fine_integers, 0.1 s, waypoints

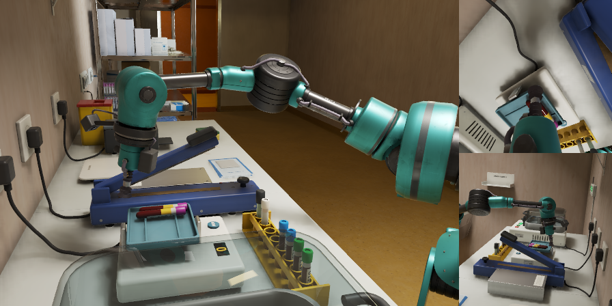R 416 -605 111, 14 -15 -98, -92 -39 -7, 40. Camera 843 -142 376, -82 -49 -29, -51 86 2
41579,-60456,11125,25603,-17074,3101,4000

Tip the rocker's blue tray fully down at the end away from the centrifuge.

41697,-60722,10870,25577,-17093,3147,4000
